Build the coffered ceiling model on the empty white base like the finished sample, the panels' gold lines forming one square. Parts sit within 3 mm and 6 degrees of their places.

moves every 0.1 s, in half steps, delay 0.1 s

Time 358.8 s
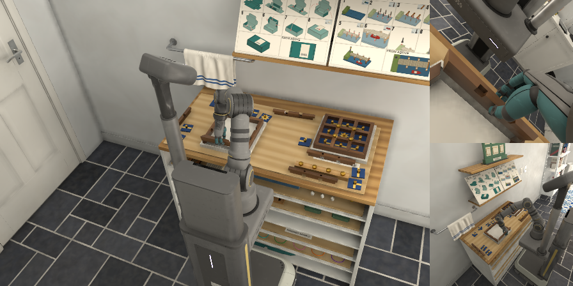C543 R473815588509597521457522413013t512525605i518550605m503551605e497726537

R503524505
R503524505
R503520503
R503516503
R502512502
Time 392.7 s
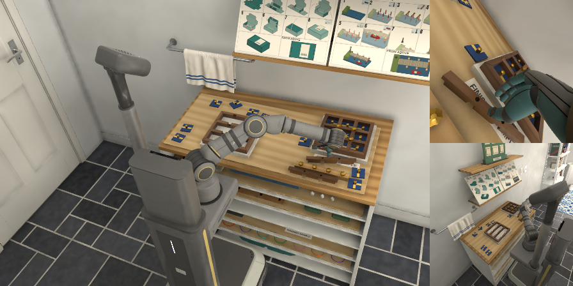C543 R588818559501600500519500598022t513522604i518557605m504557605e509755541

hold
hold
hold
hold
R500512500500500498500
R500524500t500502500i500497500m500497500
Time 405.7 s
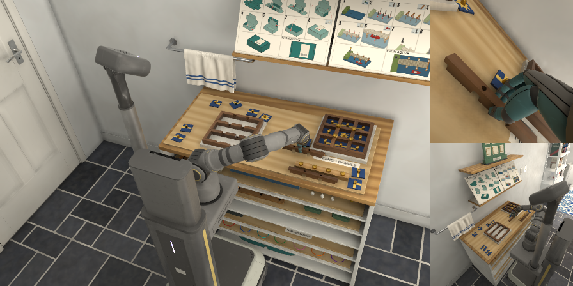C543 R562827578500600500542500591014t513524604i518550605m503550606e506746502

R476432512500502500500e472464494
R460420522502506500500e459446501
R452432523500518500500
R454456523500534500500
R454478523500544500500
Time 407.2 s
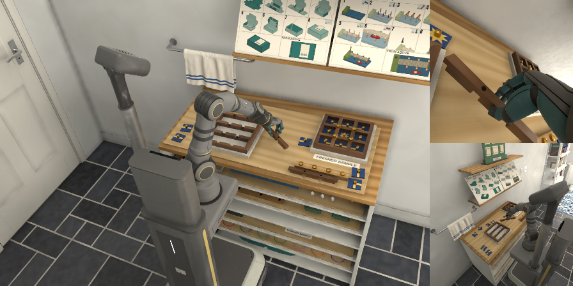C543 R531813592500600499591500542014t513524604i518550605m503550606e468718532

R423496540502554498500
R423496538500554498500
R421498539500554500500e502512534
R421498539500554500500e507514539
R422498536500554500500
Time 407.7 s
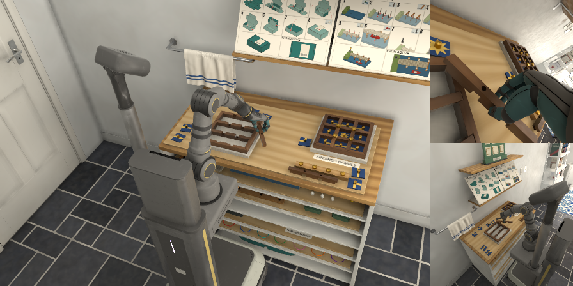C543 R516812600501600500600499506014t513524604i518550605m503550606e465719538

R430498533500552500500
R441500528500552500500
R450500524500550500500
R455502520500544500500
R454508521500532500500
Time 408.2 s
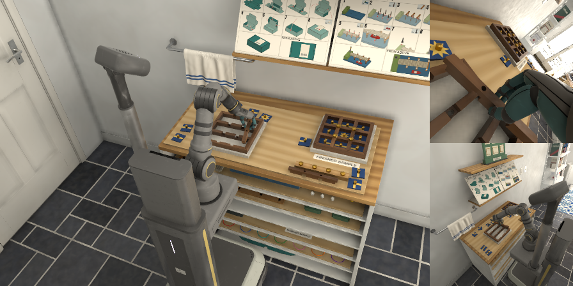C543 R503812606502600500596498471014t513524604i518550605m503550606e466723547

R455516520
R467514516
hold
R493504504
hold
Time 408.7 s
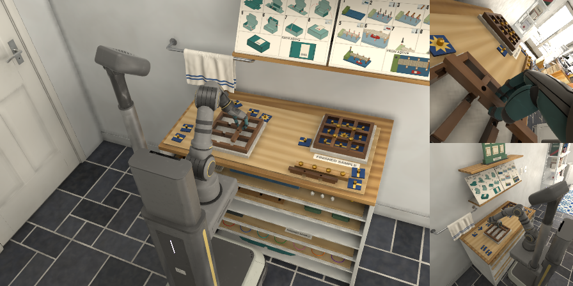C543 R495814610502600499591498458014t513524604i518550605m503550606e466726552

hold
hold
R504506499500498498500
R505514497
R505518497499498496500
R503516497
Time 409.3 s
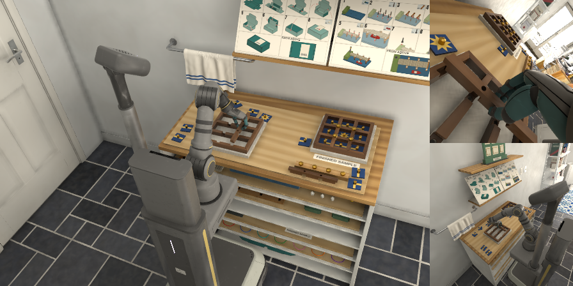C543 R495815610502600499591498458014t513524604i518550605m503550606e466726553

hold
R502506500
R502502502
R502502502500500498500
R498502502495500489500
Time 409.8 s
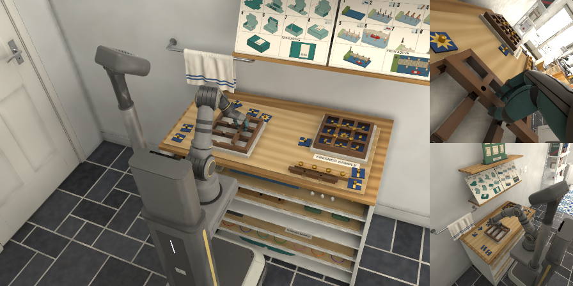C543 R496817610504600499591496459014t513524604i518550605m503550606e466727554

R493504504488500476500
R487504507484500467500
R487506507483500463500
R491506504487500472500
R494508501
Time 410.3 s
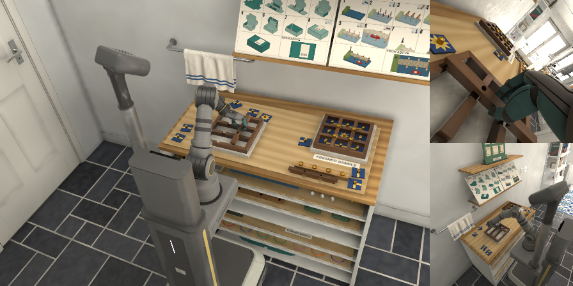C543 R495818610518598492589481459014t513524604i518550606m503550606e464730559

R500510500496500493500
R500510500
R500508500500500500500
R498504500
R498502502503500503500
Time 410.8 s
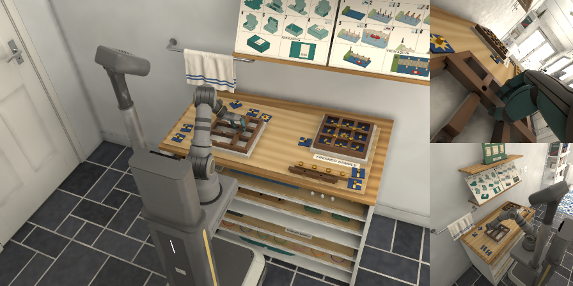C543 R494820611525596489587472460014t513524604i518550606m503550606e463733563

R498502502503500505500
R500504500508500517500
R504508499513500528500
R505510497513500530500
R506510499512500526500
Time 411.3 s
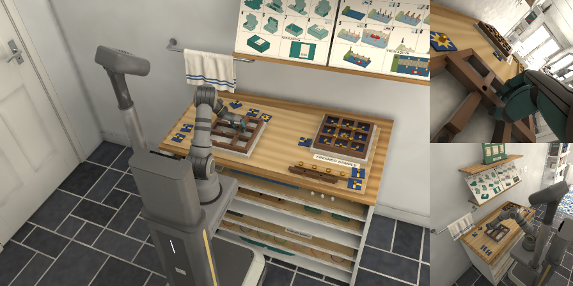C543 R494821611519598492589480459014t513524604i518550606m503550606e464731561

R506510499509500521500
R506510499508500517500
hold
hold
hold
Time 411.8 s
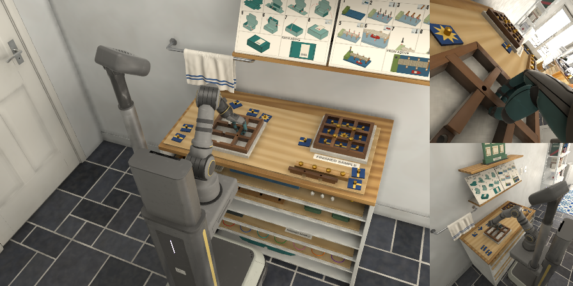C543 R494823611505600498591495458014t513524604i518550606m503550606e467729558

hold
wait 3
R502502498
hold
hold
hold
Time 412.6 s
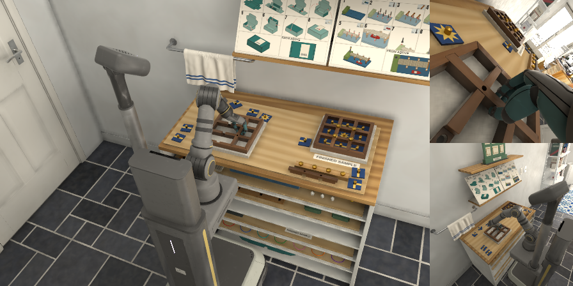C543 R494823611504600499591496458014t513524604i518549605m503550606e467729557

R502500500t500502500
Rt500501500i500499500
Rt500499500i500501500m500501500
Rt500499500i500502500m500502500
Rt500498500i500503500m500503500
R500494500t500497500i500503500m500503500
R500478500t500496500i500505500m500505500
R503460497t500499500i500506500m500506500
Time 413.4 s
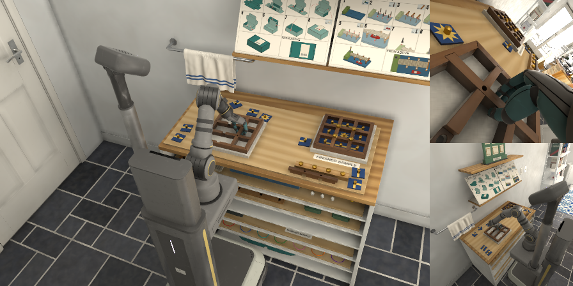C543 R494823610504600499591496458018t512522604i518552606m503552606e467729557

R514450489500506500500t500501500m500504500
R529452473502512500500t500503500i500501500m500501500
R547466454502526500500
R560484439504538499500e518488471
R572496430504546499500
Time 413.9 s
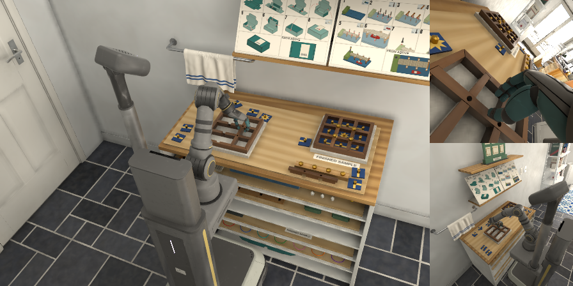C543 R497816608504600499589496455024t512521604i518557606m503557606e466726552

R579502422506550499500
R582502420506552499500
R584502417506552499500
R586504417506552501500
R585504415506552501500
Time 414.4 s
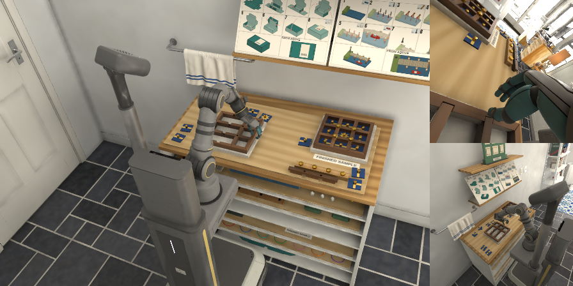C543 R512815593505600502569498428022t512522604i518557605m503557605e470724548

R585504415506552501500
R583504415506552501500
R584504417506552501500
R584504417507552503500
R584504417507552503500
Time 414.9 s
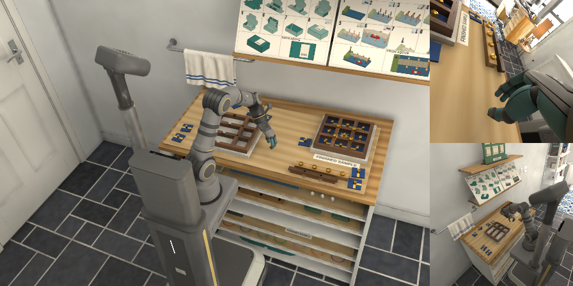C543 R529816577505600505540502408022t512522604i518557605m503557605e476725544

R586502417507552503500
R586504417507552503500
R584504417507550503500e556526483
R584504417507550503500
R583504415507550503500
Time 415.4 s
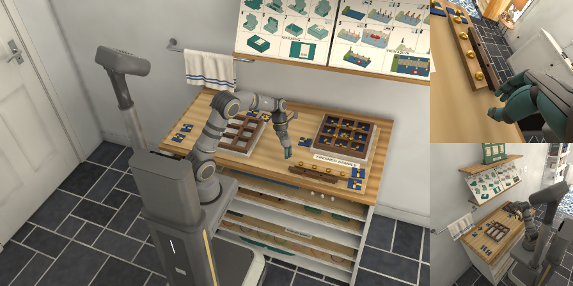C543 R545817561505600508505507400022t512522604i518557605m503557605e484728542

R583504415507552505500
R582504418507550505500
R570504431507550505500
R555504444507544505500
R543512455505532503500
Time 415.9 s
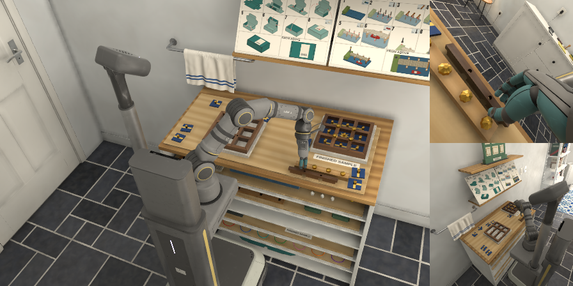C543 R561818545505599511471512405022t512522604i518557605m503557605e497736539

R537518463
R527518473502508500500
hold
hold
hold
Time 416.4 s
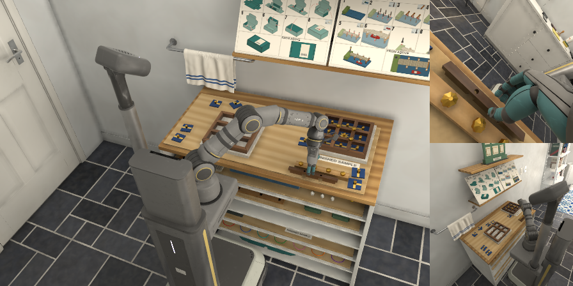C543 R568820538506599512458514410022t512522604i518557605m503557605e503743537

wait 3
R498498502
hold
hold
R498498502
hold
hold
R500512500
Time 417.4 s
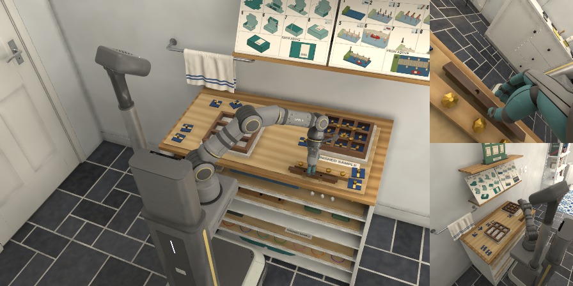C543 R567820538506599513458514411022t512522604i518557605m503557605e503742537

R500526498t500503500i500497500m500497500
R498538498t500505500i500494500m500494500
R498540498
R498528500t500504500i500494500m500494500
R500516500t500502500i500494500m500494500
